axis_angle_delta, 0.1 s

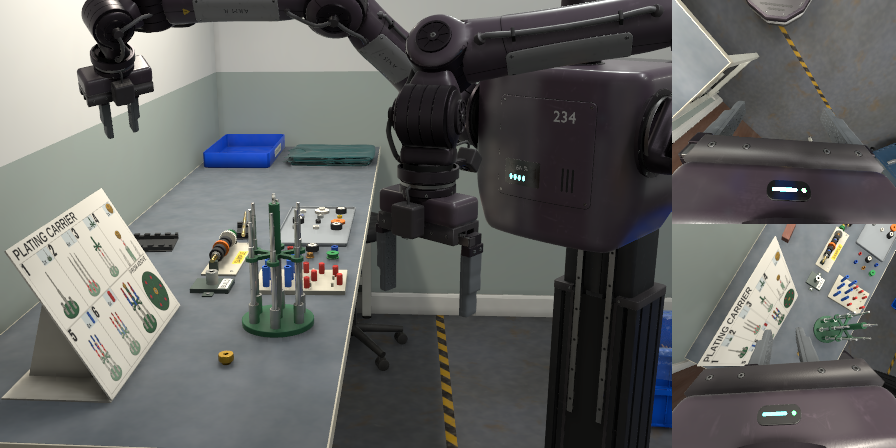R 505 -605 435, -26 -42 -87, -95 25 16, 33. L 506 76 315, 0 0 -100, 0 100 0, 110. Base. Camera 1198 642 659, -67 -69 -28, -72 70 -1

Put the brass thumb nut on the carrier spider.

right position: -1.7 -2.2 -0.1; rotation: 0.42 0.22 0.88 13.6
left position: 0.0 0.0 0.0; rotation: -0.75 -0.65 0.11 0.1
base: 0.0 0.0 0.0
